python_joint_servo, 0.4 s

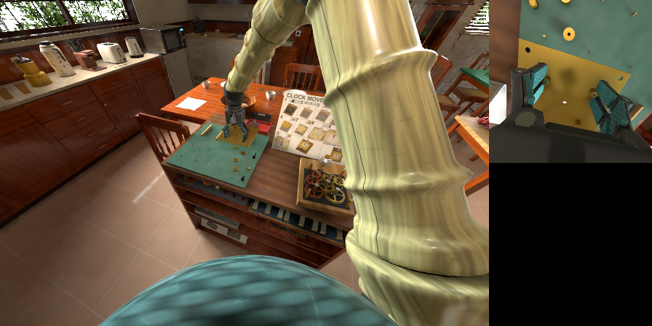R joints 136 -5 14 90 -9 -45 47, 812 -44 109, 1 0 -100, 45 89 0, 85. Torso joints 606. Base. Camera 131 -9 606, 70 -8 -71, -11 -99 0
arm.servo_j([2.366, -0.094, 0.247, 1.569, -0.158, -0.792, 0.823])
arm.gripper.move(0.085)
torso.move(0.606)
base.move(0.000, 0.000, 0.000)

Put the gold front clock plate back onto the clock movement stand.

arm.servo_j([2.501, -0.008, 0.210, 1.805, -0.209, -0.699, 0.787])
arm.gripper.move(0.070)
